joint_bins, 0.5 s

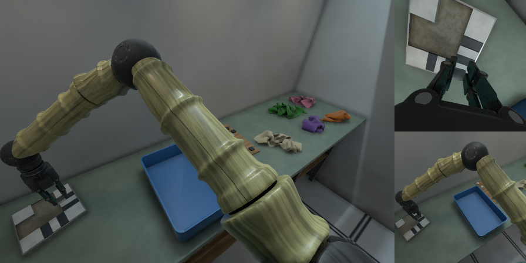R joints 115 -2 48 84 -54 -56 46, 751 183 106, 0 0 -100, 32 -95 0, 25. Torso joints 663. Base. Camera 122 -50 706, 66 -46 -60, -57 -82 0

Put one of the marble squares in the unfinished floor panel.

113 113 122 111 127 134 140 44 128 128 128 128
